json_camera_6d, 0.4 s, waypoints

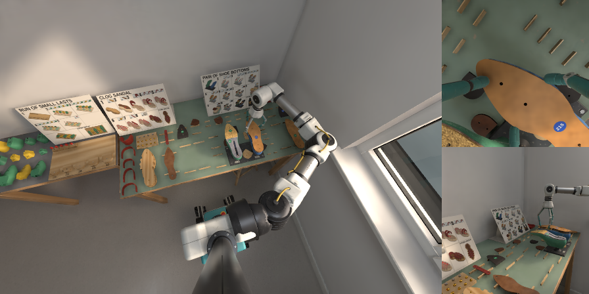R 202 -141 1098, -1 40 92, 42 83 -36, 91, tips 0 -49 200, 47 26 200, -46 25 200. Base. Camera 1880, 0 -40 -91
{"arm": {"position": [0.202, -0.141, 1.098], "rotation": [0.906, -0.386, 0.173, 0.422, 0.833, -0.356], "gripper": 0.091, "thumb": [0.000, -0.049, 0.200], "index": [0.047, 0.026, 0.200], "middle": [-0.046, 0.025, 0.200]}, "base": [0.000, 0.000, 0.000]}

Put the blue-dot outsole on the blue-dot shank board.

{"arm": {"position": [0.202, -0.137, 1.106], "rotation": [0.907, -0.385, 0.173, 0.422, 0.834, -0.355], "gripper": 0.076, "thumb": [0.000, -0.050, 0.200], "index": [0.043, 0.025, 0.200], "middle": [-0.043, 0.025, 0.200]}, "base": [0.000, 0.001, 0.000]}
